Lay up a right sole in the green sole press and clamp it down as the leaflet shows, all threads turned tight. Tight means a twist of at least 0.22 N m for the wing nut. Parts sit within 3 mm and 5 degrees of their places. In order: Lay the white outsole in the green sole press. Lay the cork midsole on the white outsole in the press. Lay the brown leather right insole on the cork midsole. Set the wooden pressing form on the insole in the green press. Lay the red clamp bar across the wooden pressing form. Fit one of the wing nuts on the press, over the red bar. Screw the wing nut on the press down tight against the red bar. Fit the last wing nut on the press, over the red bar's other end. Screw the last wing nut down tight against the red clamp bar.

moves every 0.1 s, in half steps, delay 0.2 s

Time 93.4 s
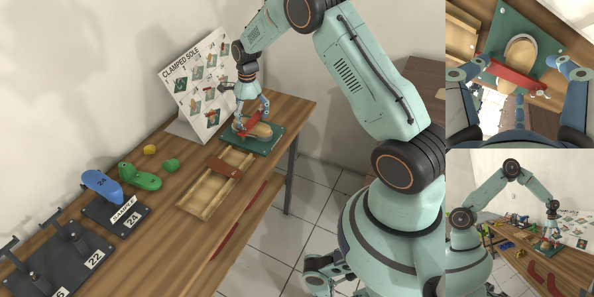C544 R511680481500600500554500584102t500437646i550528646m450529646e546565422

R518500494t500507500
R518500494t500508500
R517500492
R517500492t500508500
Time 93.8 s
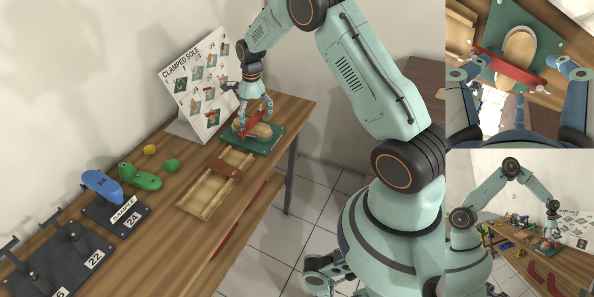C544 R515680481500600500554500584101t500439647i550528646m450529646e547563422

R515500491t500509500
R515500491
Rt500509500
Rt500509500
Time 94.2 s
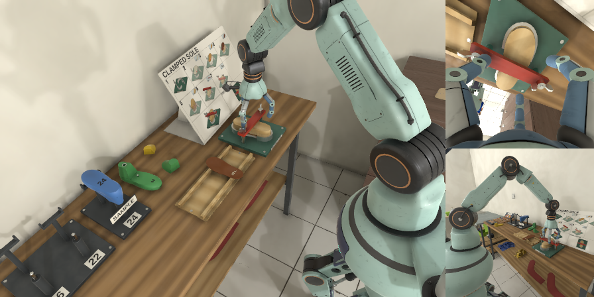C544 R516680481500600500556500583101t500440646i550528646m450529646e548562421

Rt500510500
hold
hold
R503492505t500510500
R493478512
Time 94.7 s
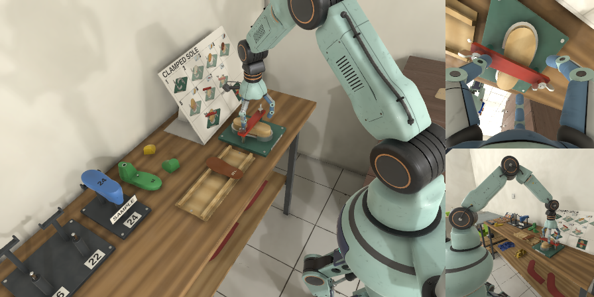C544 R516680481500600501557500582100t500440646i550528646m450529646e548562421

R492446508t500506500
R499418496t500497500
R516408469t500493500
R533414447t500493500
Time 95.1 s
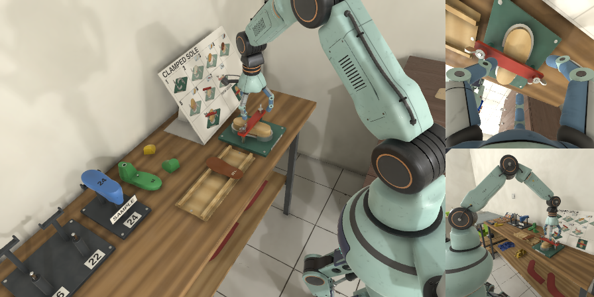C544 R515672482500600500554500584094t500450646i550528646m450529646e548562420

R537426438
R534438441t500498500
R527452451
R520462462
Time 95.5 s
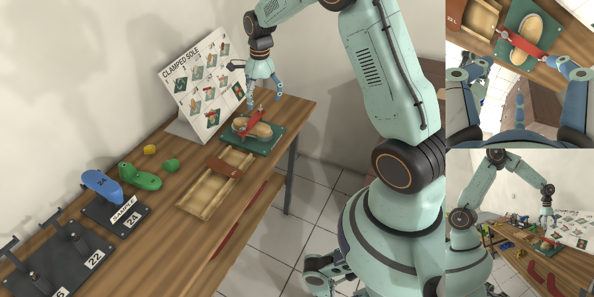C544 R521654471500600501554500584099t500443646i550528646m450529646e556549407

R515474473
R510484484
R504492493
R501498498
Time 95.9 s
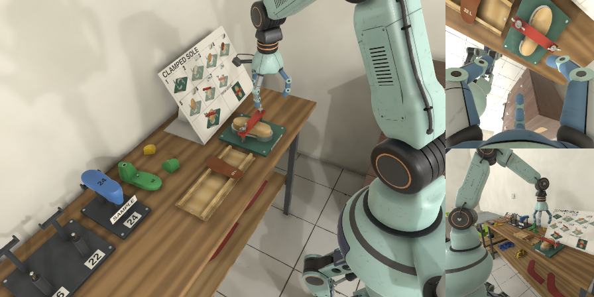C544 R526647464500600500554500584099t500442647i550528646m450529646e561542398

hold
hold
hold
hold
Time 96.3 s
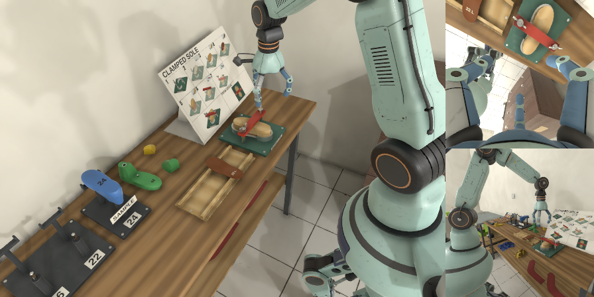C544 R526646463500600500554500584099t500442647i550528646m450529646e561541397

hold
hold
hold
hold
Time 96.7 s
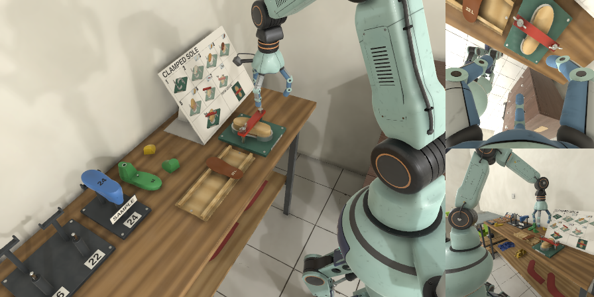C544 R526646463500600500554500584099t500442646i550528646m450529646e561541397

done
